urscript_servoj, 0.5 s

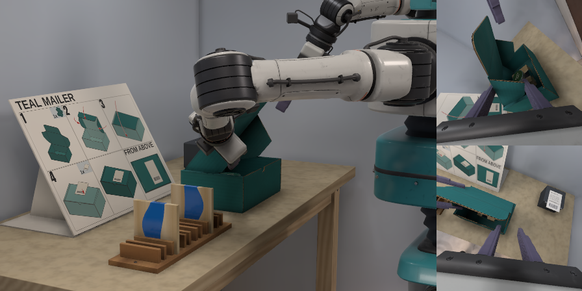R joints 133 52 -114 128 -89 70 57, 451 -180 220, 47 8 -88, 29 -95 7, 45. L joints 90 56 -109 115 96 -7 119, 504 39 133, 42 -81 -41, -75 -5 -66, 73. Torso joints 393. Base. Camera -261 1375 423, 49 -85 -18, -87 -50 0
servoj([2.3216, 0.9068, -1.9968, 2.2358, -1.5563, 1.2222, 0.9975]) # right
rq_move(165) # right
servoj([1.5722, 0.9760, -1.9069, 2.0144, 1.6732, -0.1245, 2.0716]) # left
rq_move(110) # left
set_torso([0.393])
set_base([0.000, 0.000, 0.0000])

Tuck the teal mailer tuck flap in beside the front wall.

servoj([2.3809, 0.8430, -1.8994, 2.1165, -1.3084, 1.3212, 0.5333]) # right
rq_move(131) # right
servoj([1.5732, 0.9730, -1.9051, 2.0121, 1.6786, -0.1320, 2.0697]) # left
rq_move(122) # left
set_base([0.000, 0.000, -0.0001])
